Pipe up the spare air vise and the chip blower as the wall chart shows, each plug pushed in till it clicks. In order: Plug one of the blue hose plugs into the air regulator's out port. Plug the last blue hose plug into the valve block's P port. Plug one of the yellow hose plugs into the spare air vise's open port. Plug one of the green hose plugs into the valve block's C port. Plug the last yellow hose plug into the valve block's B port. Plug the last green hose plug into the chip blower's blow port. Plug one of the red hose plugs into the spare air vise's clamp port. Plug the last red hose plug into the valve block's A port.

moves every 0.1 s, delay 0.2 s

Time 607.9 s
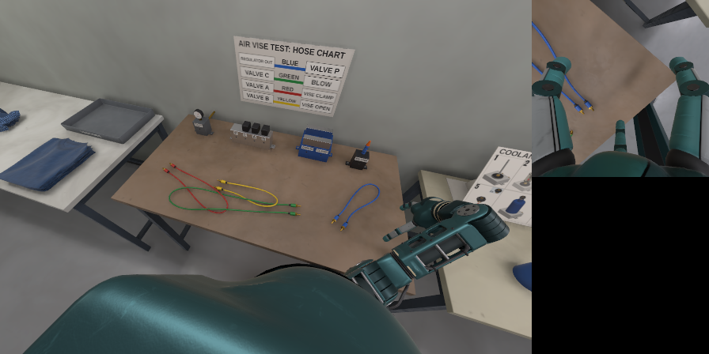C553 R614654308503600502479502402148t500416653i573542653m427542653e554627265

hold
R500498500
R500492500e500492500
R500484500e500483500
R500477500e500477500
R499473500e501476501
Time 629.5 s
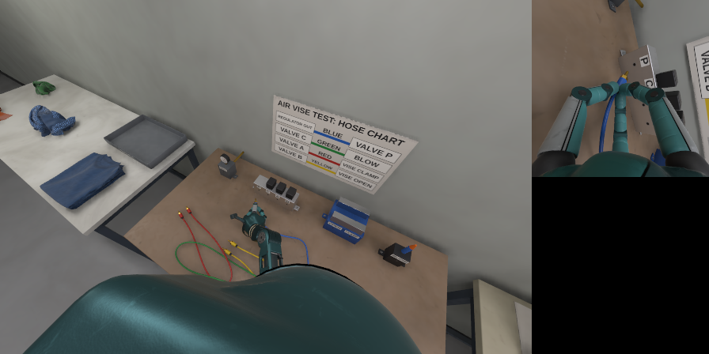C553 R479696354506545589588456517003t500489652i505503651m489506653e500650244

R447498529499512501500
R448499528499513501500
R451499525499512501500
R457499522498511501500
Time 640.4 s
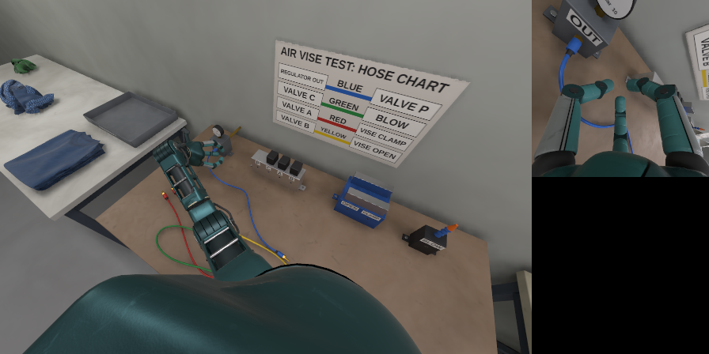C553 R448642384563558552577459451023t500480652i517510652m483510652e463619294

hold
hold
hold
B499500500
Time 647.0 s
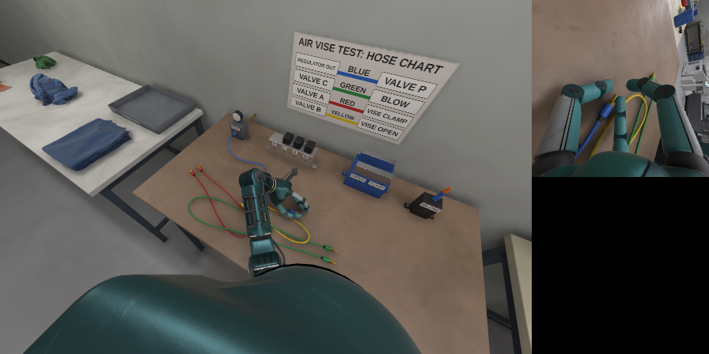C553 R527664332573556461484458411023t500480652i517510652m483510652e494642277

hold
R496500501t500502500i498499500m502499500
R491500502500499500500i497498499m503498499
R485500504500499499500t500504499i494497498m505497498
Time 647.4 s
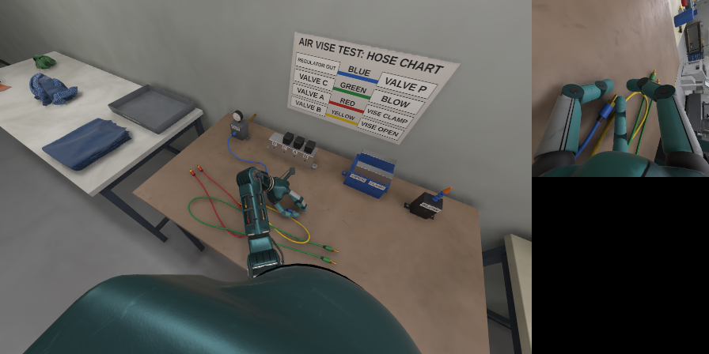C553 R527664333573556461484458411023t500480652i517510652m483510652e494642277

R482500504500499499500t500504499i494497498m505497498
R481499505499499499500
R482499505t500502499m503498499
R486500504500499500500t500498501i504502502m497502502
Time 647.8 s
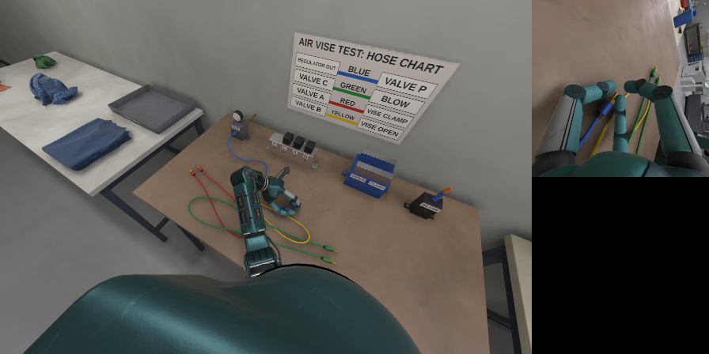C553 R521664334574555462485458410012t500484651i512507651m488507651e491641279

R490500502
hold
Rm497502502
hold
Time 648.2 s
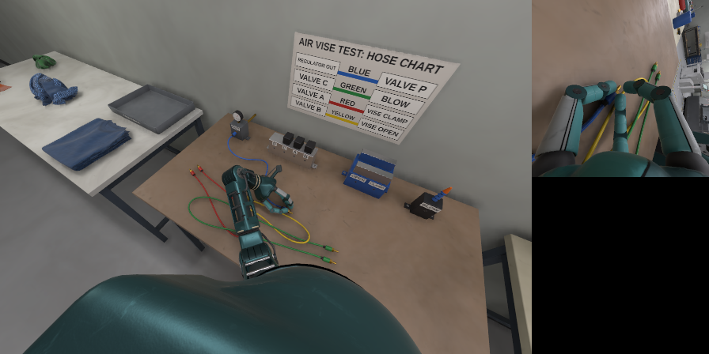C553 R515664336575555462486458410015t500483652i514508652m487508652e489640280

hold
R500500500
Rm500500499
R497501503501504506500
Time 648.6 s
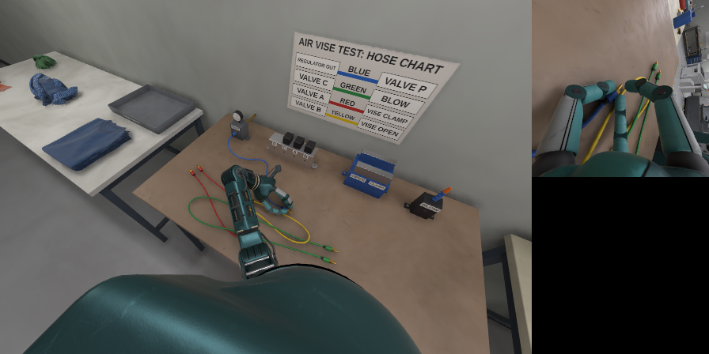C553 R515664336575555462486458410018t500483652i515508652m485509653e489640280

R491503507502513519500
R490505509502516523500t500504500i496498500m504498500
R494508506501510515500
R498509501t500505500i495497500
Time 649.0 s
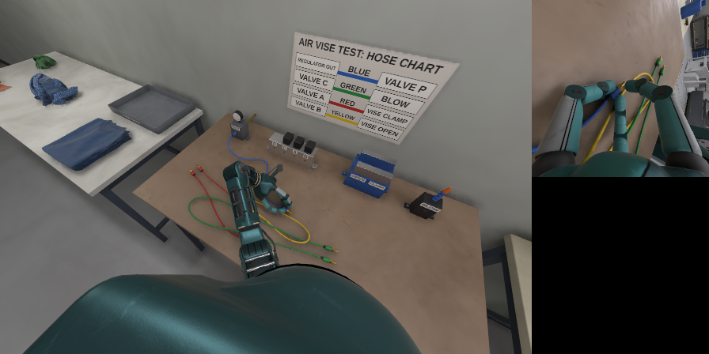C553 R513665338560567456482457411018t500483652i515508652m485509652e491636287

Rt500499500i498499499m501499499
Rt500501500i494496497m505497498
Rt500502499i493496496m506497497
hold
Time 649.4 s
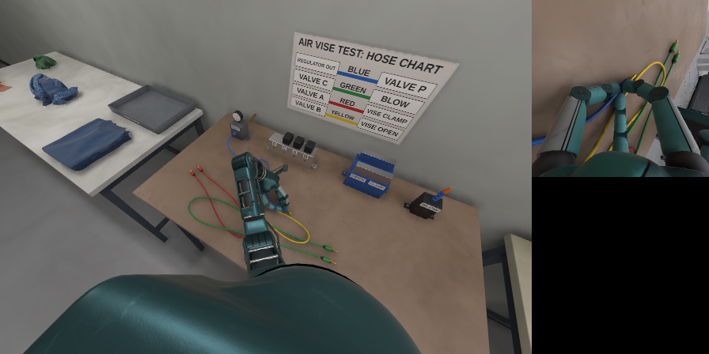C553 R511667339552571453481456412009t500489651i512507653m488507652e491636288

hold
R500501500500498498500
R499499500500496496500
R499495501500493493500
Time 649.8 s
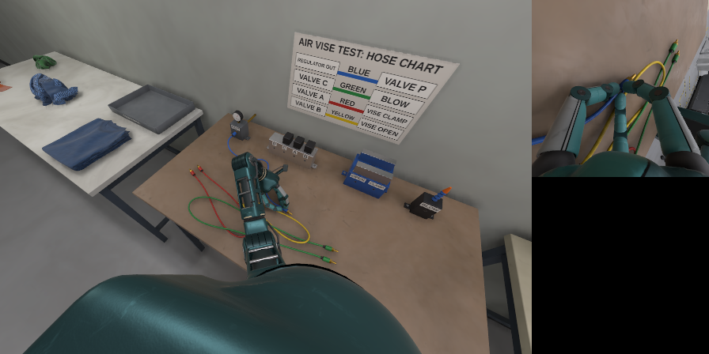C553 R511667338552571453481456412008t500490651i511506652m489507652e491636288

R498491502500490490500
R497487504501486487500t500501500i499500500m504498498
R495486506503483486500
R494487509504481486500
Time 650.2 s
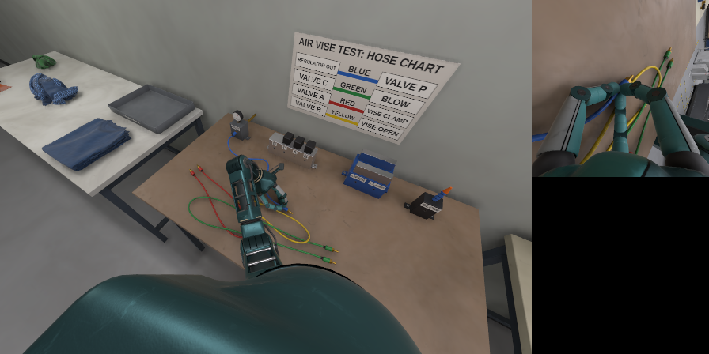C553 R511664339565565460486458410004t500489651i507504650m489506652e488637284

R493489513505481488500
R492490517507480490500
R492492519508479493500
R491495522508478495500
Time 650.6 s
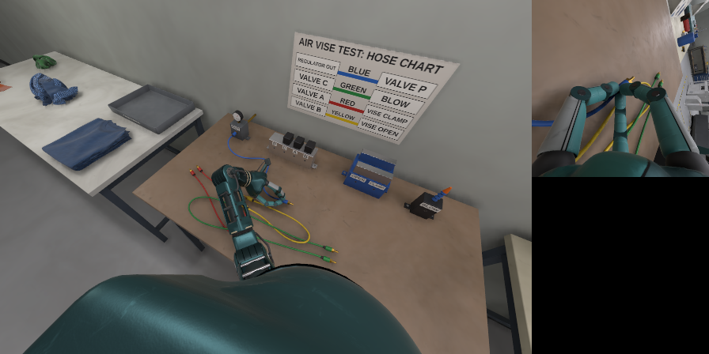C553 R509659344584552484504465406005t500489652i507504650m489506652e486640277

R491496524507478498500
R491497526507477499500
R491498526507477500500
R491499526506477501500
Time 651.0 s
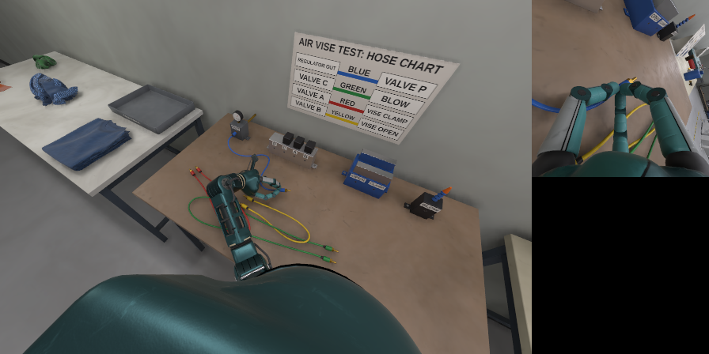C553 R505656355586547517532474409002t500490651i507504650m491505651e488644271

R493499521504481502500t500499501i503502502m497502502
R497500511502490501500t500502499i499499499m501499499
Rt500503499i497498499m503498499
R500500501
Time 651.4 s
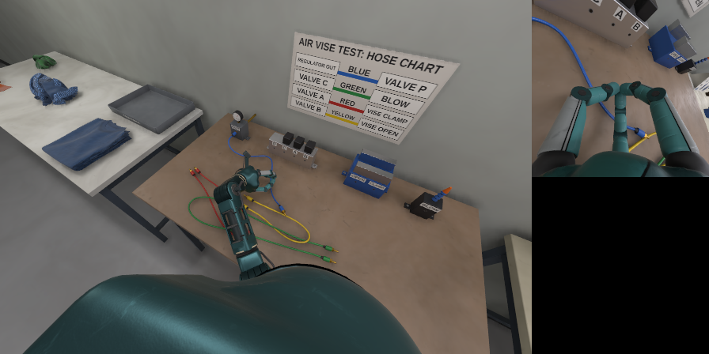C553 R501655365577546544557481420004t500489652i508505651m491505651e491645267

hold
R500500500t500499502i502501502m499501502
R500498499t500501500i499499500m501499500
R500493499t500499501i502501501m499501501e500493499
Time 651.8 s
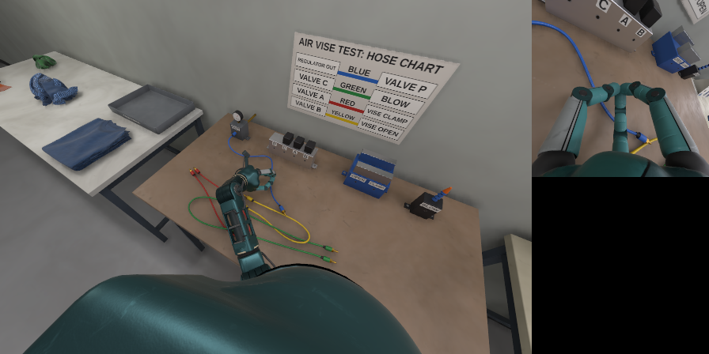C553 R502656366577546545558481420001t500491651i507504651m492505651e491645267

R500487500e500486500
R500481500e500480500
R500476500e500479501
R500472500e499478502
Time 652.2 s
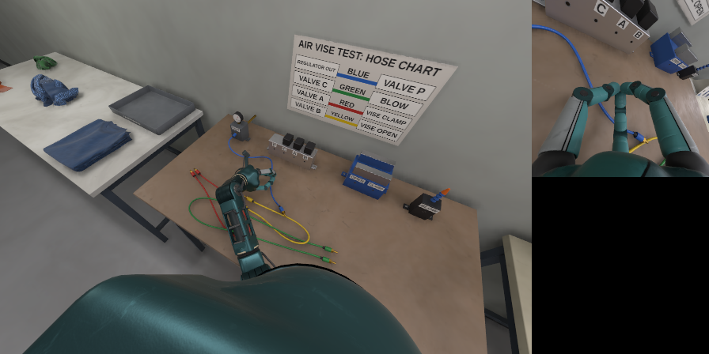C553 R501655366577546545558481420003t500490653i508505652m491505652e491644267

R500476500e500479501
R500479500e500479500
R500481500e500479499
R500480500e500479499
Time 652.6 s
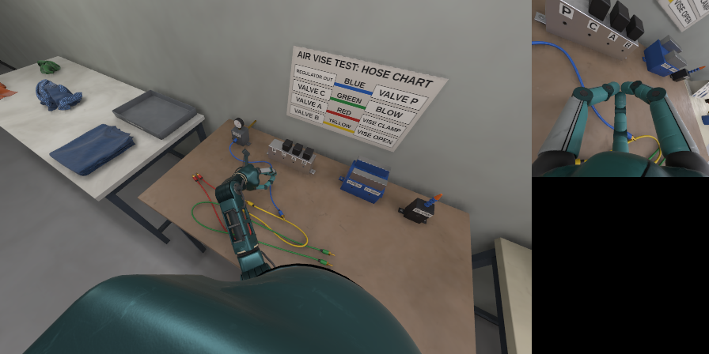C553 R501654366577546545558481420004t500490653i509505652m491505652e490644268

R501479500e500479500
R501479500e500479500
R500479500e500479500
R500479500e500479500
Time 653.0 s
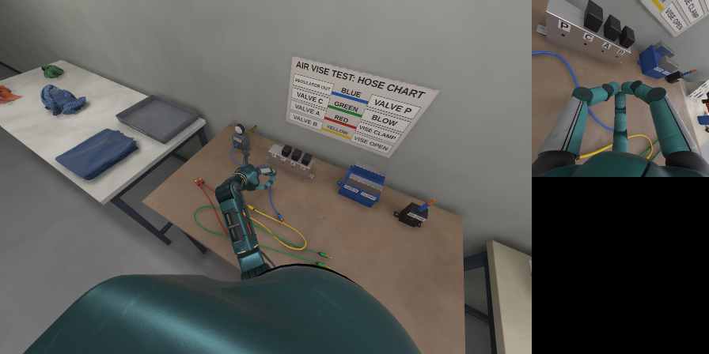C553 R502654366577546545558481420004t500490653i509505652m491505652e490644268

R500479500e500479500
R500479500e500479500
R500479500e500479500
R500480500e500479499
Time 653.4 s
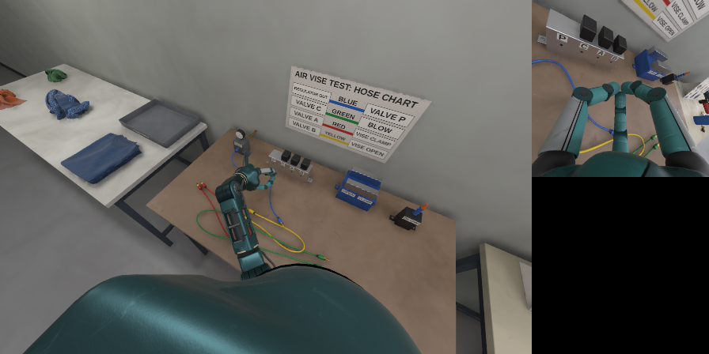C553 R502654366577546545558481420004t500490653i509505652m491505652e490644268

R500482500e500479499
R500487499e501481498
R500493499e501488498
hold
